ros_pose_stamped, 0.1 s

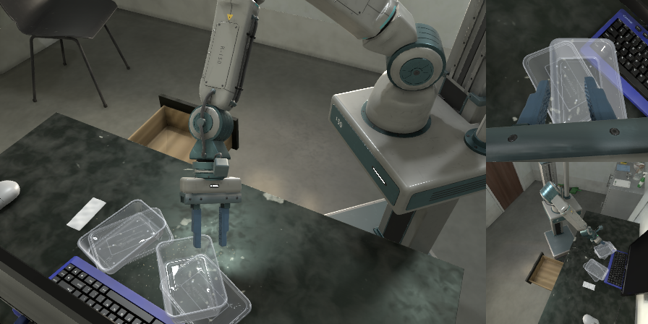R 578 193 877, 23 66 -71, 96 -4 28, 40. Camera 642 641 1541, -20 -68 -71, -95 30 -1
pose: {position: {x: 0.5776, y: 0.1930, z: 0.8770}, orientation: {x: -0.631, y: -0.678, z: -0.345, w: 0.153}}
gripper: {position: 0.0401}

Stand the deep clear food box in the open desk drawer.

pose: {position: {x: 0.5773, y: 0.1944, z: 0.8759}, orientation: {x: -0.631, y: -0.678, z: -0.345, w: 0.153}}
gripper: {position: 0.0301}
